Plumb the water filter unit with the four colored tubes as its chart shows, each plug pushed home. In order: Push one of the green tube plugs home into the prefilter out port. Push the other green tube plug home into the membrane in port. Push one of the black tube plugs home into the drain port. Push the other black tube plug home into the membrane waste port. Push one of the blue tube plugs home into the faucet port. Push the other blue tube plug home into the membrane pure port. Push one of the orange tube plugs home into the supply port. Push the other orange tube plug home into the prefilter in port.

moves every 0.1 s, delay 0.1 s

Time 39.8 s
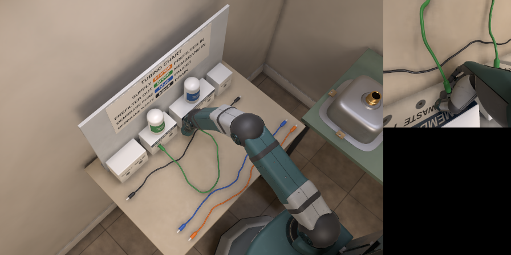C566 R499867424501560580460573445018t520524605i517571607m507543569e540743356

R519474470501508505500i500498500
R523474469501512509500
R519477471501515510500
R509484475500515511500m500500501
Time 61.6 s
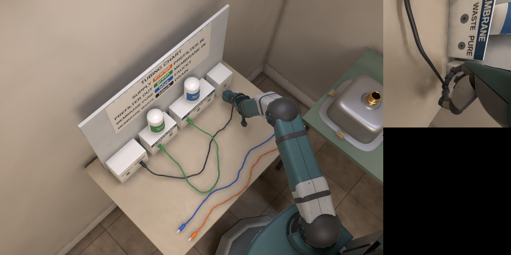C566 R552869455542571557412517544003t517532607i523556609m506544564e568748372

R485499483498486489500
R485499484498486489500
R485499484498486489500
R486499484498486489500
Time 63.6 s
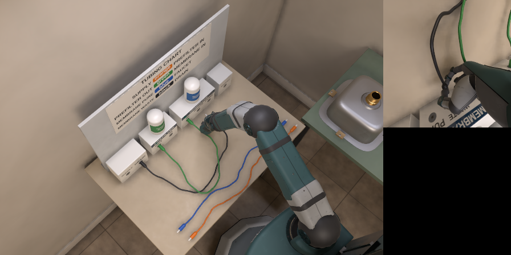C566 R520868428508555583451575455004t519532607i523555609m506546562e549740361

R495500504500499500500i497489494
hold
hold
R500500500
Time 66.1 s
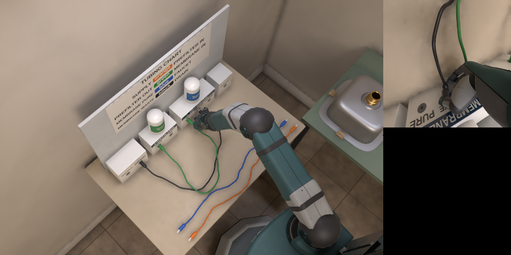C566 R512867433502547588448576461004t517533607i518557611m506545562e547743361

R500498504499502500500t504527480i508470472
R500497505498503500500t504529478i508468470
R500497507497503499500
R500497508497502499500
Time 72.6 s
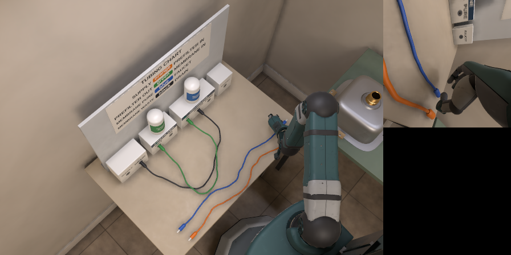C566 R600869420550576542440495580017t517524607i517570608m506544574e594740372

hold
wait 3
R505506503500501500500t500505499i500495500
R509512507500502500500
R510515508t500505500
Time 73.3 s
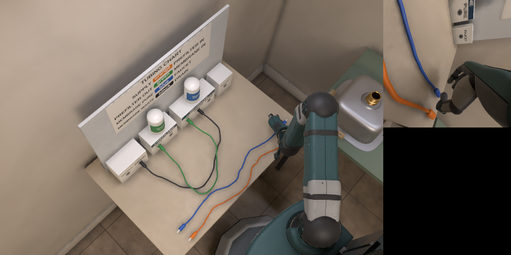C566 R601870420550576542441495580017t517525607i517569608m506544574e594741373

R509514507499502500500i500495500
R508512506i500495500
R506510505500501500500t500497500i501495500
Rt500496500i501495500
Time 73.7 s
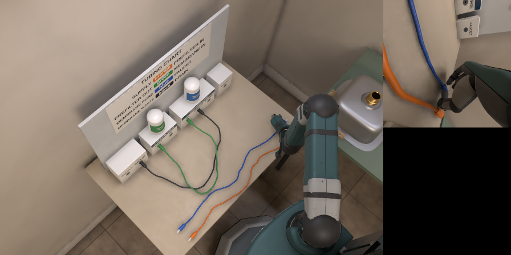C566 R605876424551576540443496582008t517530607i518563608m506544574e597747374

Ri501495500
Ri500495500
Ri500495500
Ri500495500
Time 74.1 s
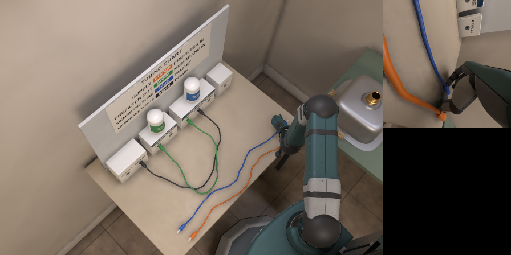C566 R606878424552576540443495582009t517526607i519557608m506544574e597748375

Ri501495500
Rt500501499i500499499
Rt500508497i501494496m500500499
Rt501514495i502489492m500500497
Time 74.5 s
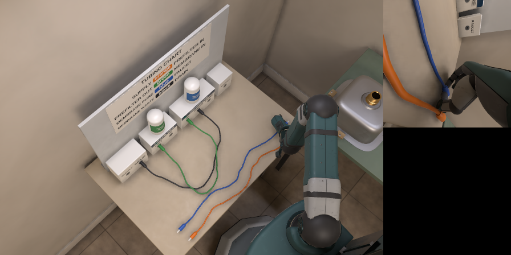C566 R606877424552576540443495582008t517526607i519553609m506544574e597748375

Rt501517493i503485490
Rt501512495i503487492m500500497
Rt501511494i502486491m500500497
R500496501499498498500t501512492i503484488m500500497
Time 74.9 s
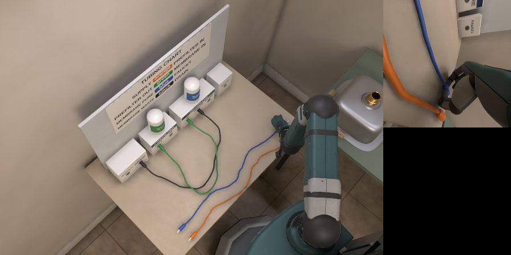C566 R606877424552576540443495582004t518531607i519556610m507544571e597748374

R500489501498496495500t501513491i504483487m500500497
R497484502498493492500t500510493i503485489m500500497
R493482503497490490500t499506495i502488492m500500497
R489486505496489489500t499504496i502490494m500500497
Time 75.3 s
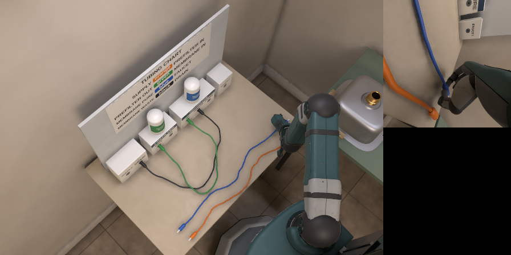C566 R605873425554573541438501579003t518532607i519556610m507544567e596744373

R486491508495487489500t499503496m500500497
R484495509496487489500
R482498510496486489500i500490493m500501498
R481499510496486489500
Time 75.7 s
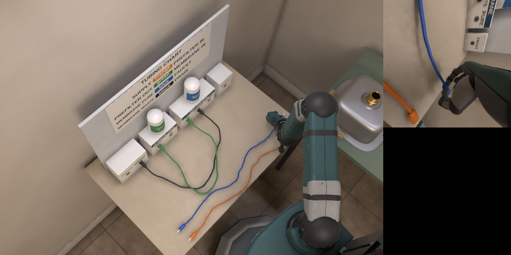C566 R600869428558567547427517566003t517532607i520556610m507544564e592739372

R480499510496486489500
R481500509497486489500
R481500510497486489500
R481500509497486489500
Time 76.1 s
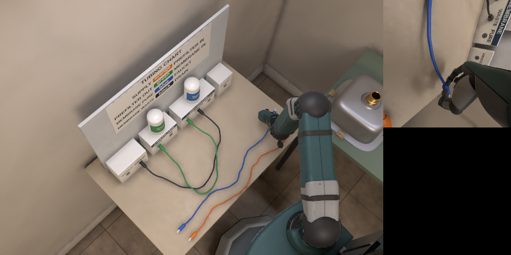C566 R592868433557560556419534548004t517532606i520556610m507545563e587738372

R480499510497485489500
R481499509497486490500
R481499510497486490500
R481499510498485490500t501503498
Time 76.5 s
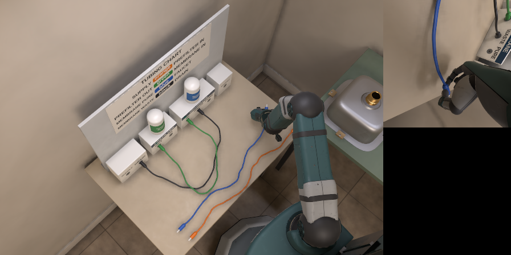C566 R584868437554553566417549528004t517532606i520556610m507545563e582739371

R481499510498485490500
R481499510498485490500
R481499510498485490500
R481499510498485490500
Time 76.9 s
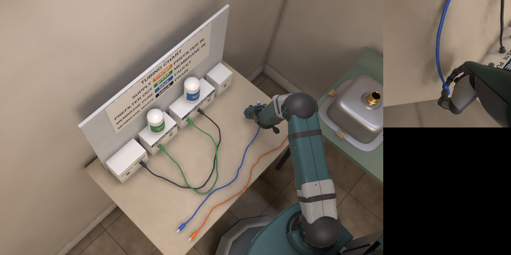C566 R576867442546548575422562508004t518532607i520556609m507545563e578740371

R481499510498485490500
R481499510498485490500
R481499510498485490500
R481500510498485491500
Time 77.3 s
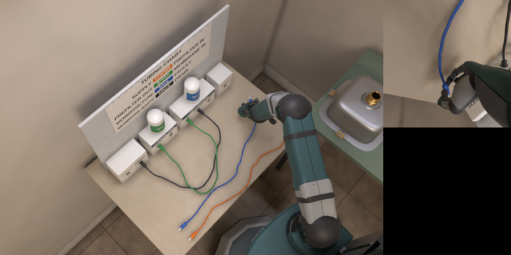C566 R567867447535544583433573490004t519532607i520556609m507545563e574741371

R482501511498486491500
R482501512498486492500
R482502512499486492500
R482503512499487493500
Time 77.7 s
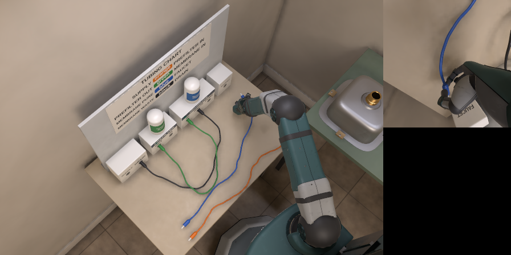C566 R559867452523543588448581474004t519532607i520556609m507545563e570744371

R482503513499488493500
R483502513499490495500
R485501513499494497500
R490501509500497499500
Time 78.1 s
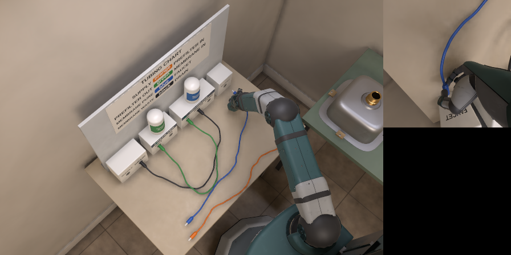C566 R551868458511542590462585465004t519532607i520556609m507545563e567749372

R495500504
hold
hold
hold
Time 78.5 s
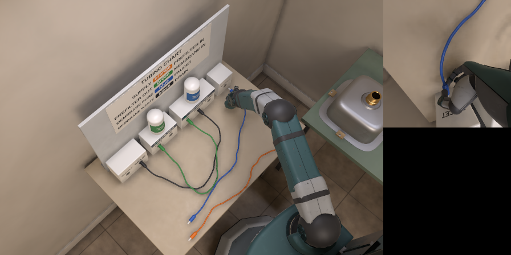C566 R549868460509542590463586464004t519532607i520556609m507545563e566751372

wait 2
R496498503501499500500
R491497506502497500500
R491498507502497499500
R493499506
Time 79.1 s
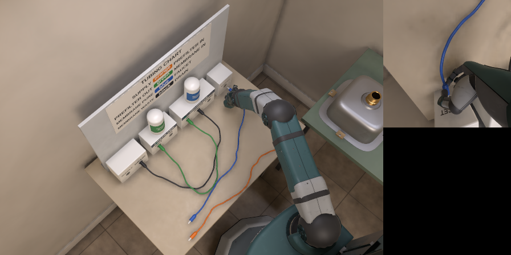C566 R547867462508541591464586464004t519532607i520556609m507545563e566751372

R494499506
R495500505500499500500
R497500503
Rt499504497i501489494
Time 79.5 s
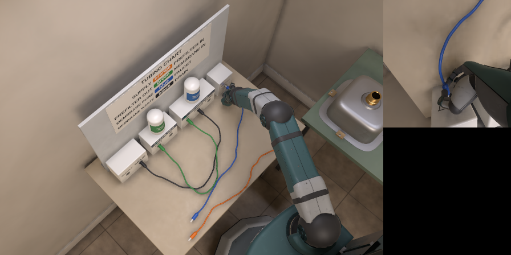C566 R544867464506540591465587464004t519532607i520556609m507545563e565754372

Rt499506496i501488493
Rt499508495i501487492
R499500501t499509494i500486491
Rt500511493i503484489
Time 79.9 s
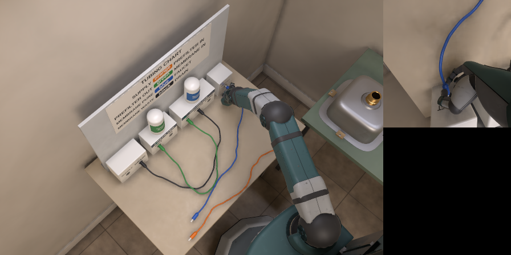C566 R544867464506540591465587464004t519532607i519556609m507545563e565754372

Rt499512492i504482488
hold
hold
hold
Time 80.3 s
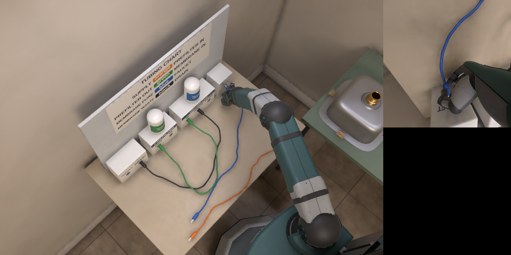C566 R544868464506540591465587464003t519532607i518556609m507545563e565754372

hold
hold
R499498502499502501500t500519488i506476481m500500501
R498498503497503501500t501525482i507472474
R498497504496503501500i507471474
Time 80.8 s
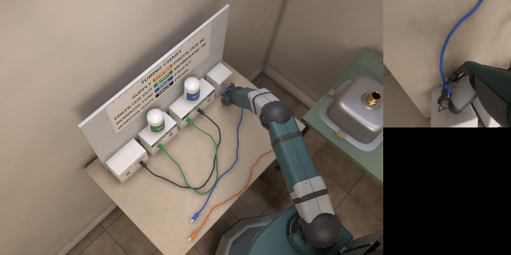C566 R544868464507541591465586464003t519532607i519556609m507545563e565754372

R497496504497502500500t502527480i508469472m500500499
R496496506498500500500
R495496506498499499500
R493495508498497498500
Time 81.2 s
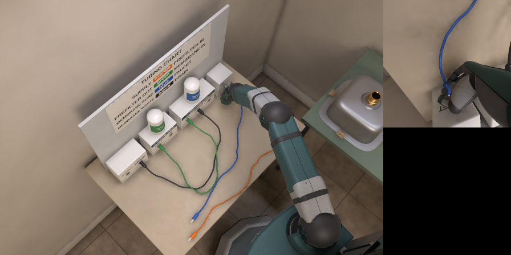C566 R544868465509546588464584460002t520534606i519557609m507545563e565755372

R493494509497497498500t500525482
R491493511498497498500
R490492512t501525482i508468473
R489492513500498500500
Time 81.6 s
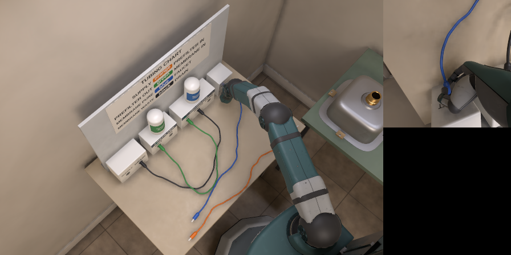C566 R543867467508550586468583454000t522536605i519557609m507545562e564758373

R487491514
Rt498522485
hold
R491492508502500501500
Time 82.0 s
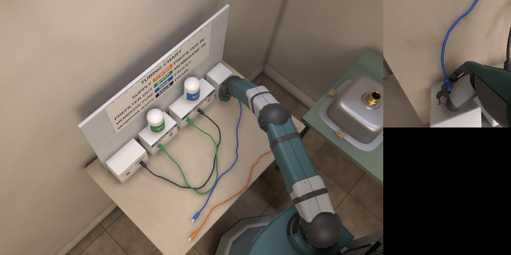C566 R542867468507551586469583453000t526538602i518559610m507545562e564760373

hold
hold
R496495505501500500500t496516491i506473481
R499498501500501500500t498506497i502489495
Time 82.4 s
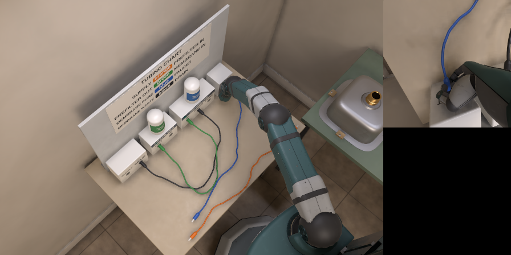C566 R542867468506551586470583453000t526538602i518558610m507545562e564760373

R501499500t500499500i500501500
R502500501t501497501i500503499
R502500500t500496501i499505499
R503500499500501500500t496493501i499506498m500499505
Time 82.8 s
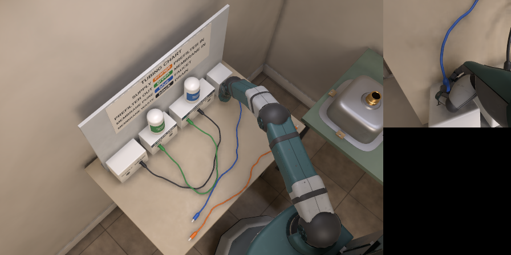C566 R541867468506551586470583453002t527535604i518560610m507545562e564759373

R507500496502502501500t495492502i499505498m500499506
R510500492504503502500t491496502i500502499
R510500489505503502500t494501501i500499499m500500506
R510500489505502502500m500500506
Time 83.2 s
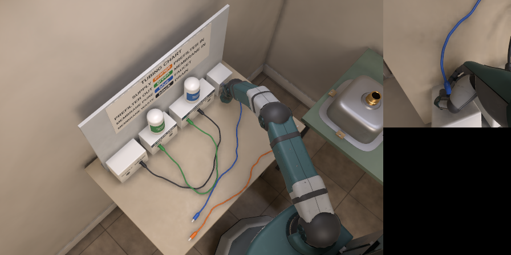C566 R544867466508549587467584456012t522527606i517565608m507544568e565756373

R508500490505502502500t498502500
R507500492504502502500
R503500495
Rm500500501
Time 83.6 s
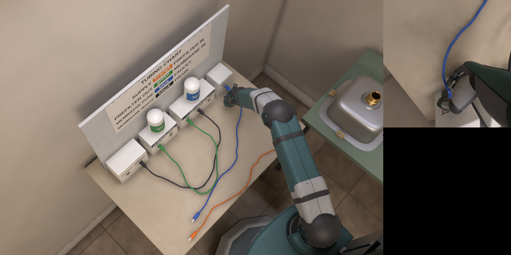C566 R548867462509543590463585463009t518530606i518564608m507543573e566751372

hold
hold
Rt500504500i501495500
hold
Rt500504500
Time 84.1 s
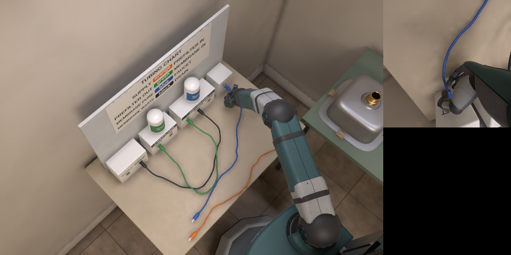C566 R548867461509542590463586464008t517531606i518563608m507543574e566751372

Rt500503500i500495500
Ri500495500
Rt500498500i500495500
Rt500496500i501495500
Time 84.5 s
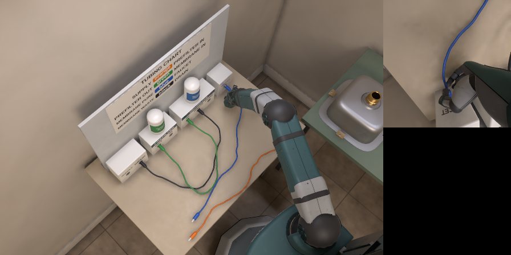C566 R548867461509542590463586464000t517535606i518557608m507543574e566751372

Ri501495500
Ri501495499
Ri500495499
Rt500503499i500497498
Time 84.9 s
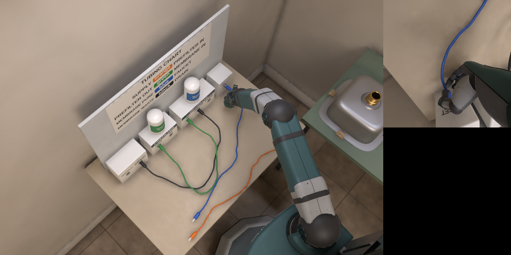C566 R548867461509542590463585464001t517532606i519552608m507543574e566751372

Rt501513494i502489492m500500498
Rt500505500i501496498m499500500
Rt501503499
Rt502514493i503486490m500500499
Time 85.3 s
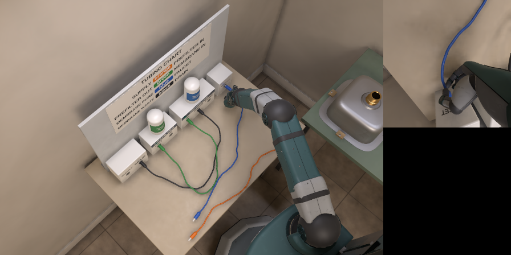C566 R548867461509542590463586464000t518534606i520551608m506543573e566751372

Rt503525483i505477479m500500497
Rt505529478i507474473
Ri507474474m500500497
Rm500500497
Rm500500497
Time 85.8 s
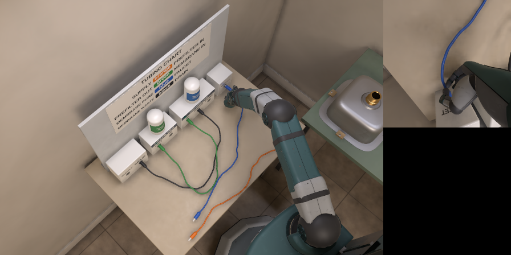C566 R548867461509542590463586464000t518536606i519551608m506543571e566751372

R499500501i507473474m500500497
R498500502m500500497
R497500504500499500500m500500497
R494499507m500500497
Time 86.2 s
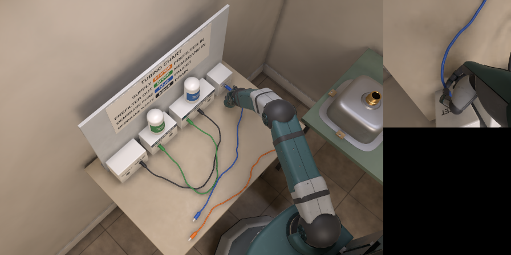C566 R548867462509542590463585464000t517536606i519551608m506544567e566751372

R492498510m500500497
R491496513501499500500m500501498
R491497513
R490497512t504528480m500501499
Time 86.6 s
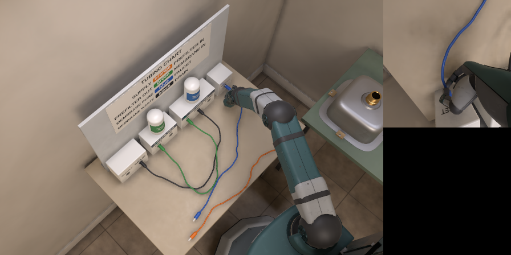C566 R547867463509543590463585463000t518536605i519552607m506544564e566753372

hold
hold
R497498505t504524484i506476480m500500501
R499499501500500500500t501512494i502491492m500499505
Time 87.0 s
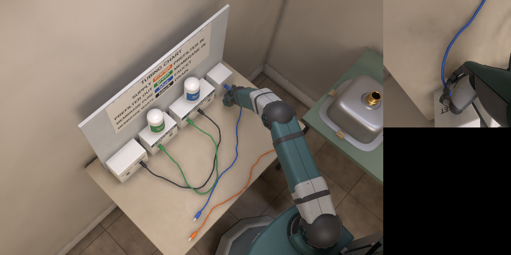C566 R546868463509543590463585463000t518537605i519552607m506545563e566753372

R501499501t500493500i499511499m500499509
R502499501499501500500t499489500i497519500m500499506
R502499500t499485502i497521501
R502498496i498513501m500500502
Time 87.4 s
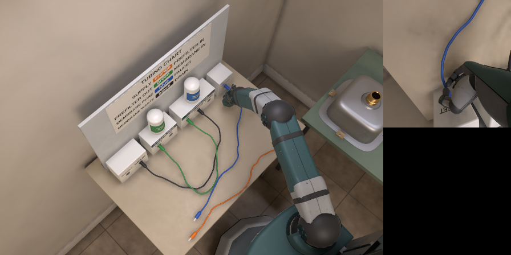C566 R546867463509543590463585463004t518532604i519560606m506544570e565752372

R502493488t500495501i500504500m500500504
R502487479500500501500i500499500
R508477474501505504500t500501500
R513469473502511507500
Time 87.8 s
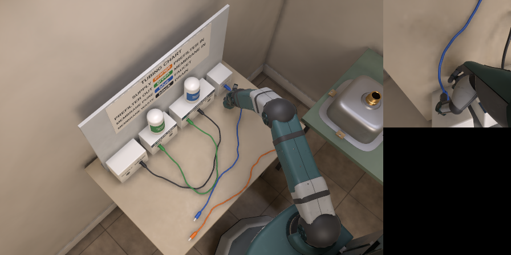C566 R547865458509543590463585463021t517522606i517572607m506543573e565746371

R510472474502513510500
R502480475502514511500
R495489477502514513500
R490496477502513514500
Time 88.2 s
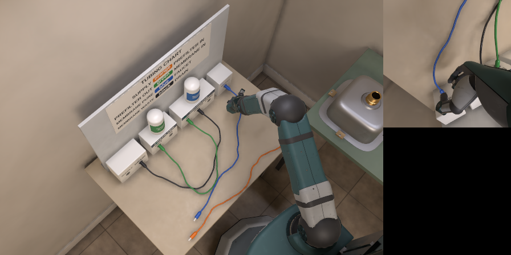C566 R551853446519542589446580474019t517523606i517571608m506543574e567731365

R488499477501513514500
R487499477501512514500
R487499476501511515500
R487498476501511515500
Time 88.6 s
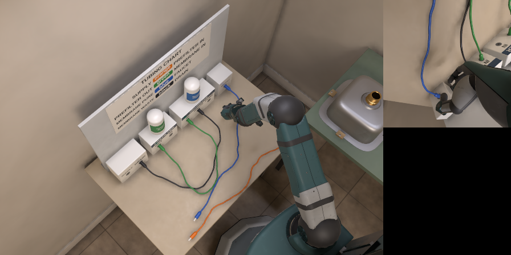C566 R546852436527545585426567488019t517523606i517571608m506543574e564727362

R487498477500511515500
R487499477499511516500
R487499477499510516500
R488499477500510516500
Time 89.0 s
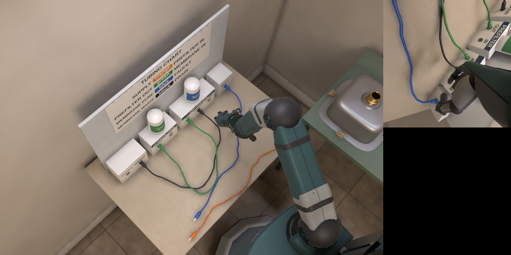C566 R541852426530551580412548502019t517523606i517571608m506543574e561725359

R488499477499509516500
R488498477498509516500
R488498477498509517500
R488499476498508517500
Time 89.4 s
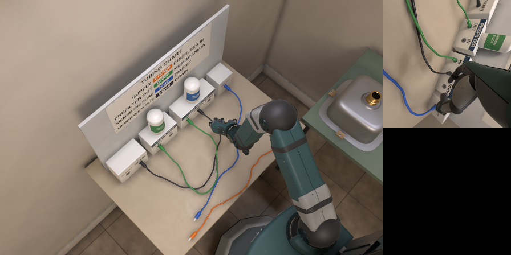C566 R535851416528560575404525515019t517523606i517571608m506543574e557724356

R489499476498508517500
R489499477497507517500
R489499477496507517500
R490499476495507517500
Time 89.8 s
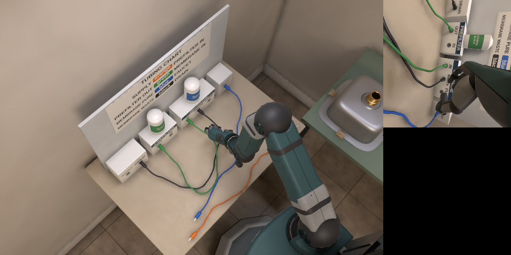C566 R530851405520568570404501527019t517523606i517571608m506543574e554724355

R491499476495506517500
R490499476495506517500
R490500476494506517500
R491500475493505517500
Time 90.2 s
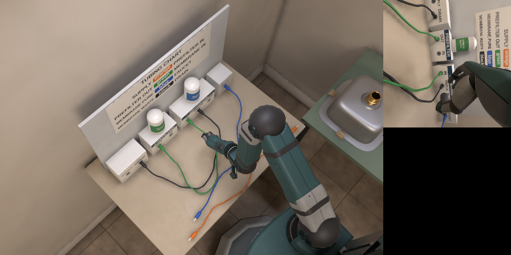C566 R526851395508577563409479537019t517523606i517571608m506543574e550725353

R492500474492505516500
R492501474492505516500
R493501473491505516500
R493501472490504516500
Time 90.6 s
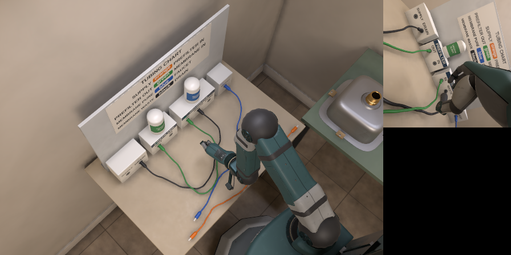C566 R521851384493584554420462547019t517523606i517571608m506543574e545728352

R493502472489504515500
R494502471489504515500
R495503470488503514500
R496503469486503513500
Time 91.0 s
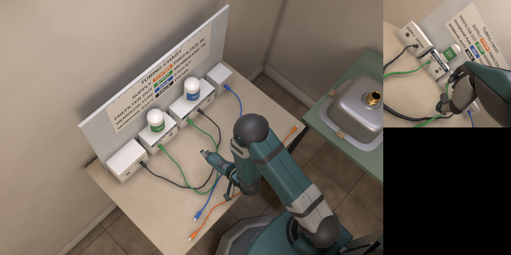C566 R518852371475587542434453558019t517523606i517571608m506543574e540732350

R497504468485503511500
R497505467484503510500
R497506468483503508500
R496506468482502506500
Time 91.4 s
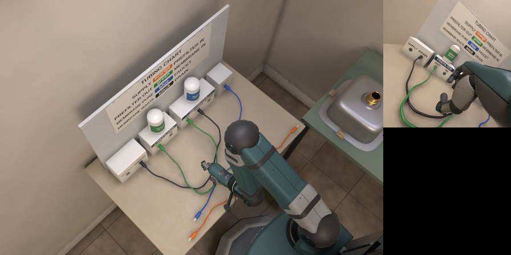C566 R516853357461589524445457571019t517523606i517571608m506543574e534736347

R492506470482502505500
R489507471481502504500
R489508470481502503500
R491510468482502502500
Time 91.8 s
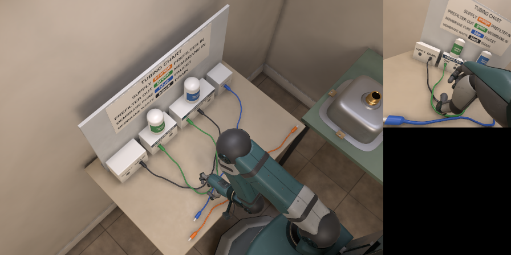C566 R513856343454589501451473583019t517523606i517571608m506543574e528736340

R501518467483503501500
R510524468486503500500
R507525478490502500500
R498521490493502500500
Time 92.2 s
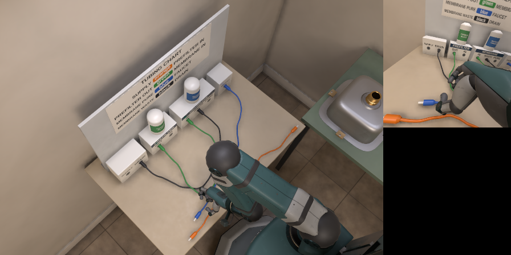C566 R513864328452586482455494589019t517523606i517571608m506543574e520742334

R496512497
hold
R500500500500500500500
hold
hold
